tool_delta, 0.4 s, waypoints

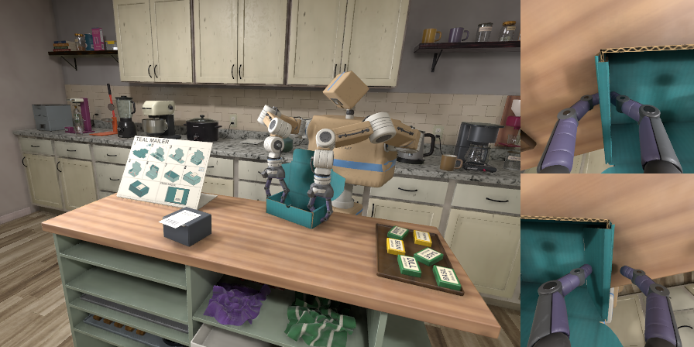R 83 423 1116, 9 99 -5, -76 10 64, 42, tips 0 -31 146, 0 28 147. L 243 446 981, 3 100 4, -77 0 64, 2, tips 0 9 144, 0 -10 145. Base. Camera 468, 1 27 96, 100 -3 0

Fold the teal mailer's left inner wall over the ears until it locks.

R502501516488496501499t500501500i500501500 L500500502500500500498t500474484i500541470 B500500500
